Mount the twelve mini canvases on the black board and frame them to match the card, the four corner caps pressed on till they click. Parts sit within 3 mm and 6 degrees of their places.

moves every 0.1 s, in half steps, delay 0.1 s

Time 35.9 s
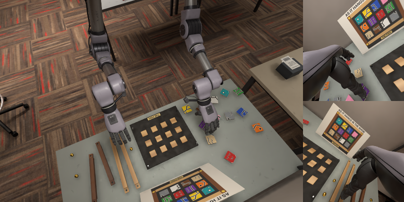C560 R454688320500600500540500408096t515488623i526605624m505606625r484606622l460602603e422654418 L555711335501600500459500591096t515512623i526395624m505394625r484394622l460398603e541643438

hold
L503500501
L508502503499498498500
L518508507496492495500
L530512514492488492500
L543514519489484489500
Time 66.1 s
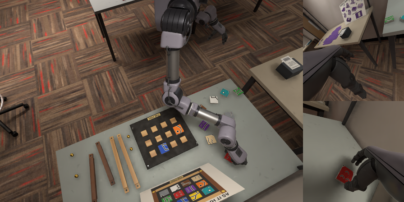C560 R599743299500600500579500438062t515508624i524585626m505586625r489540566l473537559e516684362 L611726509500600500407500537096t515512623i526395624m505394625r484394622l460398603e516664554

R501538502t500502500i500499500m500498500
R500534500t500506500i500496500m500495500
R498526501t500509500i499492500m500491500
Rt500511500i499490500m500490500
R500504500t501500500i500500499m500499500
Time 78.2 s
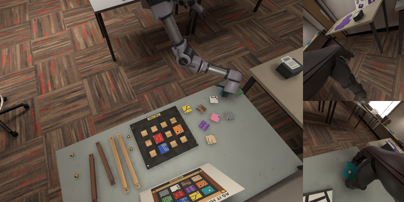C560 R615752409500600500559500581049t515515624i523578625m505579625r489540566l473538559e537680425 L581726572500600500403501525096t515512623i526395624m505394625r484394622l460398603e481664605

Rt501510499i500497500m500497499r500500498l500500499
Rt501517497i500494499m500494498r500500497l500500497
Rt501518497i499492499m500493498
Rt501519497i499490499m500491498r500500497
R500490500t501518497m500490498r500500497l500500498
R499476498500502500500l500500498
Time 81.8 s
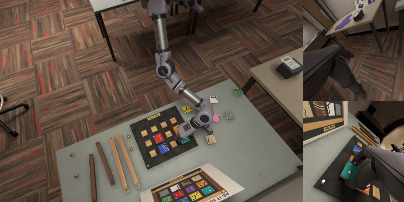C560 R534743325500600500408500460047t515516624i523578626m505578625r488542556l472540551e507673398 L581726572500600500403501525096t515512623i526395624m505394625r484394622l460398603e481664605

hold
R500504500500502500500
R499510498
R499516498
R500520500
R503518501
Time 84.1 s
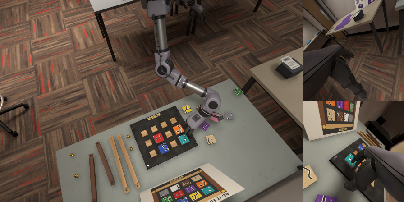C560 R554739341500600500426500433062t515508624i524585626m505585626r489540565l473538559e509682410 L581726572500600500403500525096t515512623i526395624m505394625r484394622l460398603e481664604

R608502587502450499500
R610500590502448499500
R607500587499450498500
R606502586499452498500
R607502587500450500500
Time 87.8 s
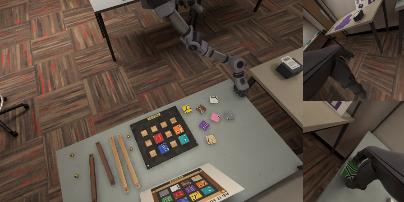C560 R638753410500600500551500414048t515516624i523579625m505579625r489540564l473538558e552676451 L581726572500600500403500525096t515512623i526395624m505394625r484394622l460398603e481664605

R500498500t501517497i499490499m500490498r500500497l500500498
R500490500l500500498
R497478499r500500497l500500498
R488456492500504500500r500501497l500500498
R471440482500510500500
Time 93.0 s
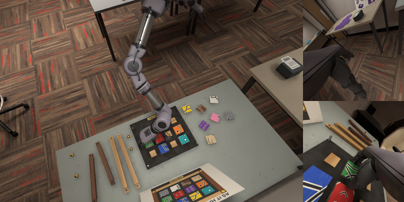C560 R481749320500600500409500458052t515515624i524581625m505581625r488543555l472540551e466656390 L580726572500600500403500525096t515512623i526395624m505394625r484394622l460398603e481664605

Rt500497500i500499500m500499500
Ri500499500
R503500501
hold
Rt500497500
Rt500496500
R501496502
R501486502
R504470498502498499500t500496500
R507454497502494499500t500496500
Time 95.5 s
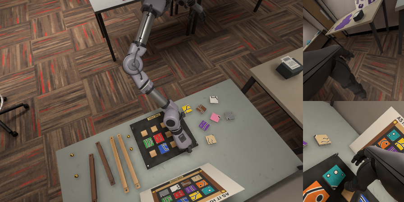C560 R533739316499600500572500430062t515508624i524585625m505585625r489540566l473538559e469648384 L581726572500600500403500525096t515512623i526395624m505394625r484394622l460398603e481664605

R530500515500446500500
R530498520500444500500
R528498530501438502500
R528498536501430502500
R528500547502420499500
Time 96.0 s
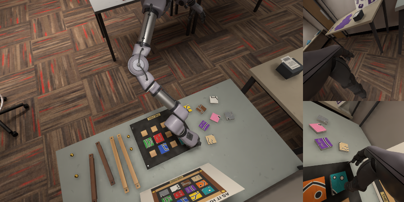C560 R542739322499600499598501478062t515508624i524585625m505585625r489540566l473538559e477647380 L580726572500600500403500525096t515512623i526395624m505394625r484394622l460398603e481664605

R526500556502412499500
R522500567503406501500
R516500578503402501500
R507502584503404501500
R501502589502404504500
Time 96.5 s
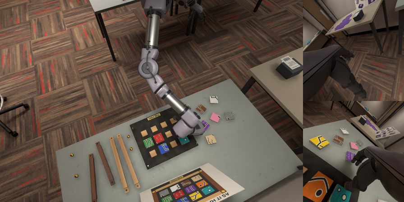C560 R548739339501600499580500560062t515508624i524585625m505585625r489540566l473538559e489655382 L581726572501600500403501525096t515512623i526395624m505394625r484394622l460398603e481664605

R496500593502406504500
R492500599501404502500
R489502596501408502500
R487502597500410504500
R487504586500422504500
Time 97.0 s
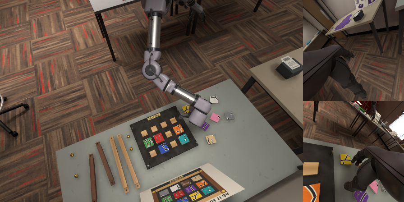C560 R547739362502600500513500599062t515508624i524585625m505585625r489540566l473538559e491662387 L580726572500600500403500525096t515512623i526395624m505394625r484394622l460398603e481664605

R489506567502440504500
R491508541501462502500
R496508521499480503500
hold
hold
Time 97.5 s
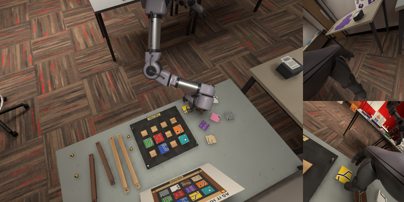C560 R545740378501600500464500593062t515508624i524585625m505585625r489540566l473538559e491671396 L580726572500600500403500525096t515512623i526395624m505394625r484394622l460398603e481664605

hold
R498500501
R498502501
R498512501
R498526501500498500500
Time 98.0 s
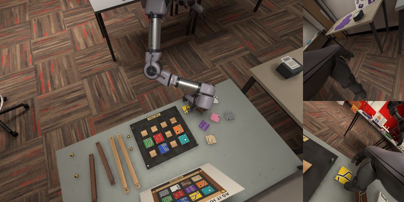C560 R545741378500600500464500593062t515508624i524585625m505585625r489540566l473538559e492672397 L581726572500600500403500525096t515512623i526395624m505394625r484394622l460398603e481664605

R498540501
R498548501t500503500i500498500m500498500
R500544500t500506500i499494500m500495500
R500532500t500509500i499491500m500491500
R502516499t500511500i499489500m500489500
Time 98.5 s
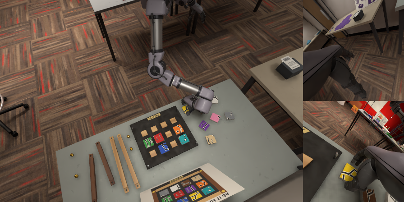C560 R545751378500600500463500593058t515510624i524583625m505584625r489540566l473538559e497676401 L581726572500600500403500525096t515512623i526395624m505394625r484394622l460398603e481664605

R500504500t500509500i500495500m500495500
Rt500502500i500499500m500499499
Rt501509499i500497500m500497499r500500498l500500498
Rt502516498i499493499m500493498r500500497
Rt502518497i499492499m500492498l500500497
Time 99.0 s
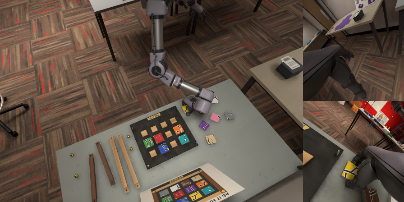C560 R545753378500600500463500593048t515515624i523578626m505578625r489540565l473538559e498677402 L581726572500600500403500525096t515512623i526395624m505394625r484394622l460398603e481664605

R500498500t502518497i499490498m500490498r500500497
R500492500r500500497l500500498
R499480498l500500498
R501460493500508500500t501518497r500500497l500500498
R505442487500520500500
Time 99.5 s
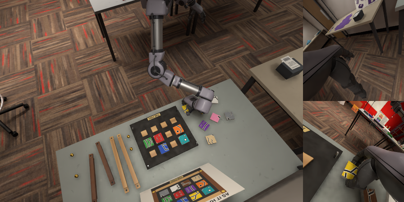C560 R545750378500600500464500593047t515515624i523577625m505577625r489540561l473538555e497676401 L581726572500600500403500525096t515512623i526395624m505394625r484394622l460398603e481664605

R512444473502540499500r500501497l500501498
R518460460502562499500
R521478448502580499500
R523492440502592499500r500501498l500501498
R524498438500596500500
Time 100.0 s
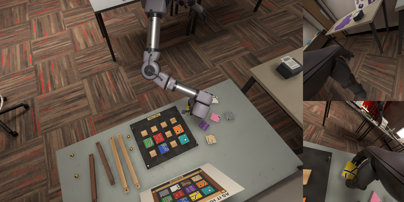C560 R549739368500600500516500599047t515515624i523577625m505577625r488541557l473539553e489664389 L581726572500600500403501525096t515512623i526395624m505394625r484394622l460398603e481664605

R521500437499598498500
R517500437499598498500
R512500436499596498500
R508500438499594498500
R502500438499592498500
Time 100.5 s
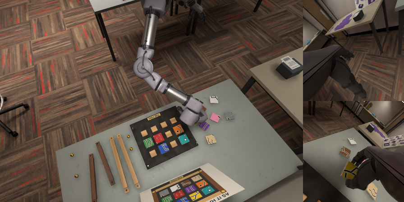C560 R553739351499600500588501548047t515515624i523577625m505577625r488542556l472539551e480653383 L580726572500600500403500525096t515512623i526395624m505394625r484394622l460398603e481664605

R495502441497588499500
R487502445497582499500
R481500449497574497500
R475500452497570497500
R463500455497566499500
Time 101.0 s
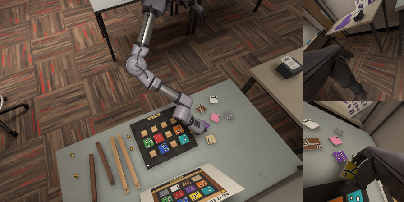C560 R549739335499600501594501467047t515515624i523577625m505577625r488542556l472539551e470650384 L581726572500600500403500525096t515512623i526395624m505394625r484394622l460398603e481664605

R453500455499564498500
R437500455497566499500
R425502456497564499500
R411502455497560499500
R409504458498552501500
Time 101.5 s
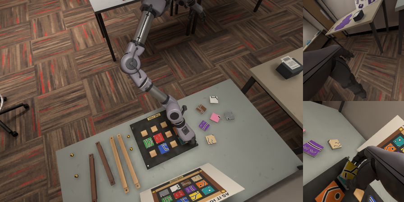C560 R532739323500600500560500420047t515515624i523577625m505577625r488542556l472539551e463646386 L581726572500600500403500525096t515512623i526395624m505394625r484394622l460398603e481664605

R424512469500540500500
R446518480500528500500
R470522491500514500500
R488518497500506500500
R499510498
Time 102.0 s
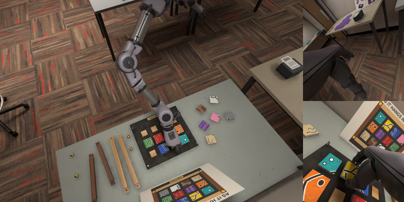C560 R519743318500600500541500409047t515515624i523577625m505577625r488542556l472539551e461646387 L580726572500600500403500525096t515512623i526395624m505394625r484394622l460398603e481664605

R499504498498500501500
R500500500
hold
R502500499
R502506499
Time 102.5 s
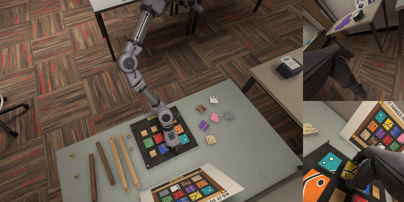C560 R519743318500600500540500408047t515515624i523577625m505577625r488542556l472539551e461649388 L581726572500600500403500525096t515512623i526395624m505394625r484394622l460398603e481664605

R503510501
R501514502
R500518500
R500518500
R502514499t502514498i500493499m500493498r500501500l500501500
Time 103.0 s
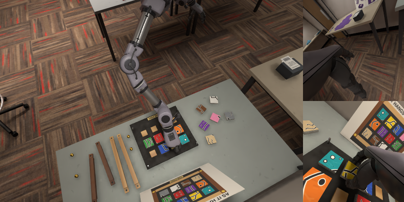C560 R519747318500600500540500409047t515515624i523577625m505577625r488542556l472539551e463654391 L581726572500600500403500525096t515512623i526395624m505394625r484394622l460398603e481664605

R500508500t501505500i500498500m500498500r500501500
R500504500t500499500i500501500m500501500r500499500l500499500
Rr500499500l500499500
Ri500501500m500501500
Rt500499500i500501500m500501500
Rt500498500i500502500m500502500
hold
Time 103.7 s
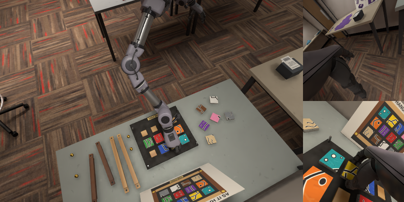C560 R519749318500600500540500408052t515512624i523579625m505580626r488542556l472539551e463656392 L581726572500600500403500525096t515512623i526395624m505394625r484394622l460398603e481664605

R500492500t500499500r500500501 L506496500
R500478500m500501500r500499505l500499504 L518488497500498500500
R499452498t500501500r500498507 L544470492500494500500
R498436496500502500500r500499507l500499506 L571452489500492500500
R503446497r500499505l500499505 L593438484500490500500
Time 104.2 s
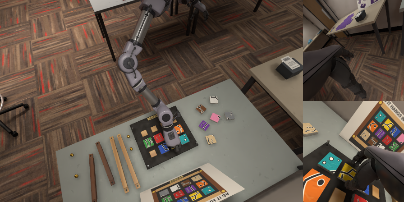C560 R518739318500600499540499408054t515512624i524580625m505581625r489540562l473538555e460643385 L590720571500600500402500521096t515512623i526395624m505394625r484394622l460398603e490670605

R503466503502500499500r500500503 L607428485500488500500
R502484504r500500502l500500502 L613424485500488500500
Ri500501500 L607428485503488501500
Rr500500501 L594436486503490501500
L575448488500492500500
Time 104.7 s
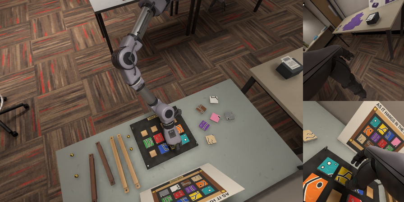C560 R519735318500600500540500408054t515512624i524581625m505581625r489540566l473538559e461634381 L618701566500600500401500511096t515512623i526395624m505394625r484394622l460398603e524686595

L548466495
L523484499
L508496499
hold
L500500500
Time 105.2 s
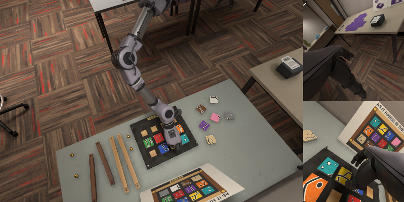C560 R519735318500600500540500408054t515512624i524581625m505581625r489540566l473538559e461634381 L625696565500600500400500509096t515512623i526395624m505394625r484394622l460398603e534688590

hold
L498498501
R500490500e500490500 L500490500500498500500e498492496
R500474500e500474500 L500474500e500476494
R500458500e503454497 L502460499e501462497
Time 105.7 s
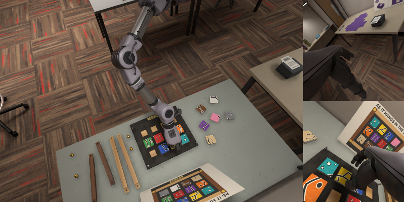C560 R519732318500600500540500408054t515512624i524581625m505581625r489540566l473538559e461631380 L625693566500600500400500508096t515512623i526395624m505394625r484394622l460398603e534685590

R500450500e506436489 L500450500e503456503
R500450500e508438488 L500452500e503458503
R500456500e506446493 L500456500e503460501
R498460501e502458499 L500460500e500460500
R500470500e492484512 L500470500e494460496
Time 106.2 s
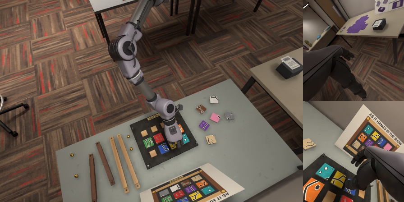C560 R519719318500600500540500408054t515512624i524581625m505581625r489540566l473538559e463616378 L625681566500600500400500508096t515512623i526395624m505394625r484394622l460398603e535674591

R500484500e490504517 L500486500e491472495
hold
hold
hold
hold
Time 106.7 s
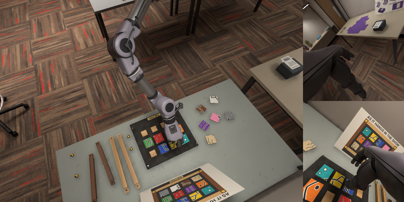C560 R519718318500600500540500408054t515512624i524581625m505581625r489540566l473538559e461616381 L625679566500600500400500508096t515512623i526395624m505394625r484394622l460398603e534670590

B500499500
B502494497
B505482492
B508468486
B511455480
B513448477
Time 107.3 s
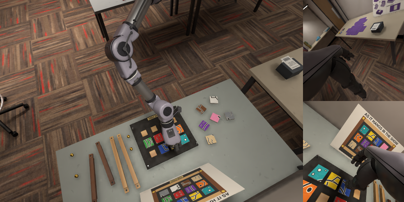C560 R513718308500600500537500407054t515512624i524581625m505581625r489540566l473538559e456616369 L627679552500600500401500511096t515512623i526395624m505394625r484394622l460398603e537670576

B514445476
B513447476
B512451478
B510461483
B507475489
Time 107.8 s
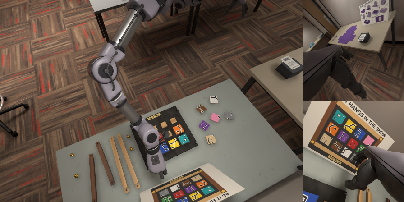C560 R494717278500600500529500404054t515512624i524581625m505581625r489540566l473538559e443616346 L629679511500600500402500520096t515512623i526395624m505394625r484394622l460398603e541671544

B503490495
hold
hold
hold
hold
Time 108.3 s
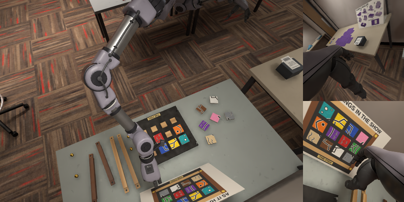C560 R491718274500600500527500404054t515512624i524581625m505581625r489540566l473538559e442616344 L629679505500600500402500521096t515512623i526395624m505394625r484394622l460398603e542670541

hold
hold
R506502504t500497500i500503500m500503500
R517504510t500496500i500504500m500504500
R541510524m500504500
